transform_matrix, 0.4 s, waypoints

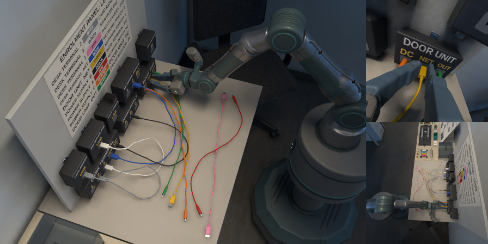R 766 174 62, 92 14 -36, 19 -98 11, 15. Base. Camera 117 1003 1254, 30 -48 -82, -86 -52 -1
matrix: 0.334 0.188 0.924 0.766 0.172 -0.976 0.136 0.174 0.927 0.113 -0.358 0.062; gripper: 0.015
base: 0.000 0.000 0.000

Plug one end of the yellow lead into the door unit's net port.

matrix: 0.328 0.186 0.926 0.777 0.170 -0.976 0.136 0.177 0.929 0.113 -0.351 0.063; gripper: 0.000
